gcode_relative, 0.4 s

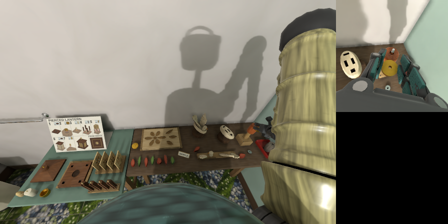R 587 -726 272, 68 -37 -64, -48 -88 1, 40. Camera 132 -10 916, 72 -7 -69, -9 -100 0

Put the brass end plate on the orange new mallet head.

G91 G1 X-0.3 Y-2.9 Z22.0 A-1.0 B-3.1 C2.1 S30.4
